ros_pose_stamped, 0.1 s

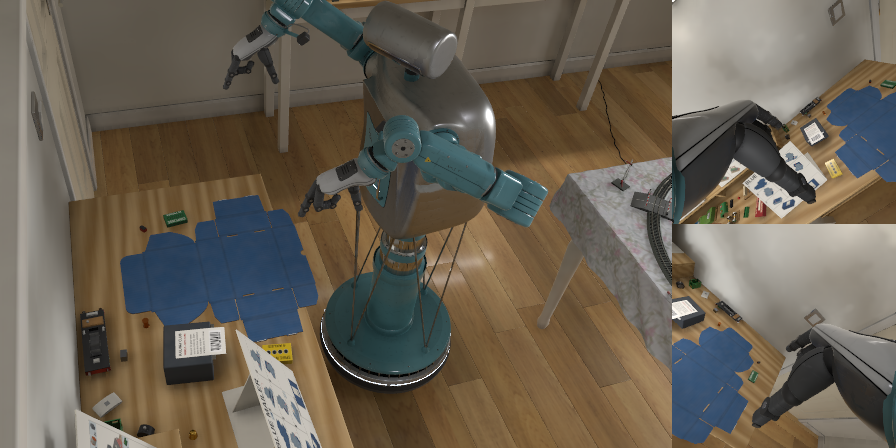R 472 -22 501, 0 0 -100, 100 0 0, 72, tips 15 -12 123, 16 105 124, 6 44 74. L 401 406 478, 4 -9 -100, -100 2 -5, 72, tips 15 12 123, 16 -105 124, 6 -44 74. Base. Camera 744 1349 1453, -25 -66 -71, -96 29 7
right_pose: {position: {x: 0.4723, y: -0.0223, z: 0.5013}, orientation: {x: -0.707, y: -0.707, z: 0.001, w: 0.001}}
right_gripper: {position: 0.0719}
right_thumb: {thumb_x: 0.0152, thumb_y: -0.0123, thumb_z: 0.1230}
right_index: {index_x: 0.0156, index_y: 0.1053, index_z: 0.1238}
right_middle: {middle_x: 0.0060, middle_y: 0.0439, middle_z: 0.0744}
left_pose: {position: {x: 0.4012, y: 0.4061, z: 0.4777}, orientation: {x: 0.697, y: -0.715, z: 0.047, w: 0.016}}
left_gripper: {position: 0.0718}
left_thumb: {thumb_x: 0.0152, thumb_y: 0.0123, thumb_z: 0.1230}
left_index: {index_x: 0.0156, index_y: -0.1054, index_z: 0.1238}
left_middle: {middle_x: 0.0062, middle_y: -0.0436, middle_z: 0.0743}
base: {forward: 0.0000, left: 0.0000, turn_left: 0.000}

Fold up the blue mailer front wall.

right_pose: {position: {x: 0.4724, y: -0.0222, z: 0.5017}, orientation: {x: -0.707, y: -0.707, z: 0.001, w: 0.001}}
right_thumb: {thumb_x: 0.0150, thumb_y: -0.0120, thumb_z: 0.1231}
right_index: {index_x: 0.0159, index_y: 0.1056, index_z: 0.1242}
right_middle: {middle_x: 0.0060, middle_y: 0.0439, middle_z: 0.0743}
left_pose: {position: {x: 0.4118, y: 0.4262, z: 0.4629}, orientation: {x: 0.680, y: -0.726, z: 0.095, w: 0.033}}
left_thumb: {thumb_x: 0.0151, thumb_y: 0.0120, thumb_z: 0.1231}
left_index: {index_x: 0.0159, index_y: -0.1057, index_z: 0.1242}
left_middle: {middle_x: 0.0061, middle_y: -0.0439, middle_z: 0.0744}
